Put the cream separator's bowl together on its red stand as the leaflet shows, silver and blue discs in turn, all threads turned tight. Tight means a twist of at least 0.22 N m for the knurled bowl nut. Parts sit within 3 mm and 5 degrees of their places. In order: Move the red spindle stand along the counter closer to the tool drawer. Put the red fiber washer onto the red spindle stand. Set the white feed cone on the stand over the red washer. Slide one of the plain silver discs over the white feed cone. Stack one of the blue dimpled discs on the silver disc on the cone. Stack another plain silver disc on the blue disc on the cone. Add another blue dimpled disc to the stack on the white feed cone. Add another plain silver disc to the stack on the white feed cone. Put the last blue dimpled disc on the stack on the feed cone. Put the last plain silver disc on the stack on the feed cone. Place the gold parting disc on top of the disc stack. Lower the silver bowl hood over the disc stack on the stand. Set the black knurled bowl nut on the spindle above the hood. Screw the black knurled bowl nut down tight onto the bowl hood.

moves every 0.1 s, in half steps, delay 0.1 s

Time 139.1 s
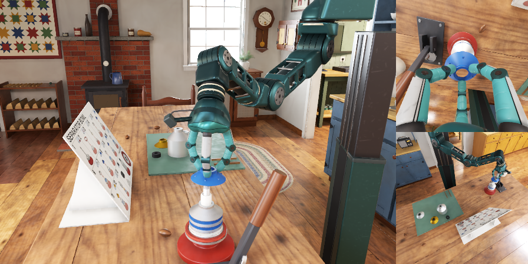C518 R507573417499600500516500599032t500477652i521512652m478513652e551542479

R494532501507500497500
R498550501
R501554502t500508497i491493496
R500546500i491493496m511493494
R500536500i491493496m511493494
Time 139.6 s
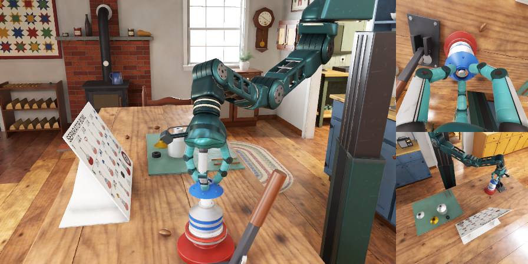C518 R506581417502600504516496599032t500477652i521512652m478513652e551542479

R500528500i491493496
R501528502i491493496
R501528502i491493496
R500524500i491493496m510493495
R500518500i491493496m510493495
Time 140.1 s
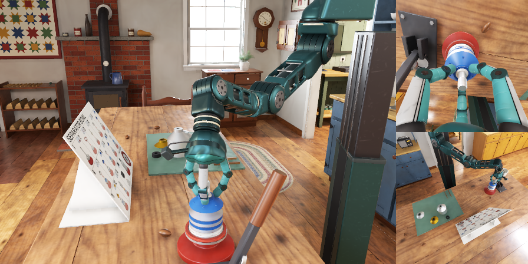C518 R506590417502600504516496599032t500477652i521512652m478512652e552545480

R500510500i491493496m510493495
R500504500i491493496m510493495
Ri491493496m510493495
Ri491493496m510493495
Rt500506498i493495497m508495497
Rt500502499i498498499m503498499
Rt500499500i501500500m499500500
